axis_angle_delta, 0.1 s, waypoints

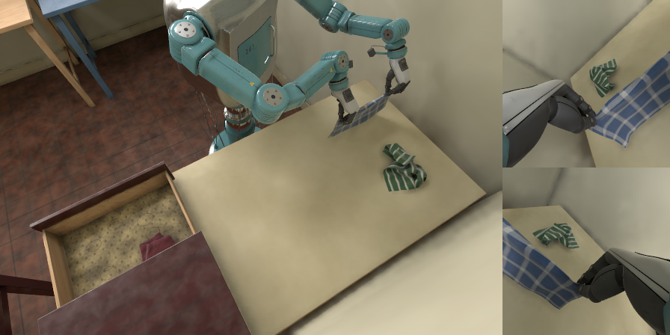R 509 17 169, 0 0 -100, 93 -37 0, 0, tips 15 37 124, 20 49 125, 4 48 124. L 596 240 168, -1 0 -100, -93 37 2, 0, tips 16 -38 125, 21 -51 126, 4 -46 125. Base. Camera 629 -681 1005, -30 36 -89, 81 59 -3

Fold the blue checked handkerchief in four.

right position: 2.9 -4.0 0.0; rotation: 0.00 0.00 1.00 5.0; thumb: 0.2 1.5 -0.6; index: -0.1 -1.0 -0.4; middle: 0.0 -0.2 -0.2
left position: 1.0 -3.0 0.0; rotation: 0.02 -0.10 1.00 5.0; thumb: 0.1 -1.8 -0.7; index: -0.2 1.2 -0.5; middle: 0.0 0.5 -0.3
base: 0.0 -0.1 0.0
